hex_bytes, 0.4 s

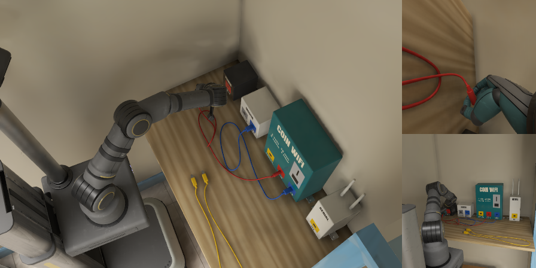R -20 1391 834, 34 88 33, -81 9 58, 0, tips 16 35 90, 16 42 92, 5 38 53. Base. Camera 2254, -3 90 43, 100 4 0

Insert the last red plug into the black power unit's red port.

8118948CA7187CC7C5FE9800800800800800800800800800800800800
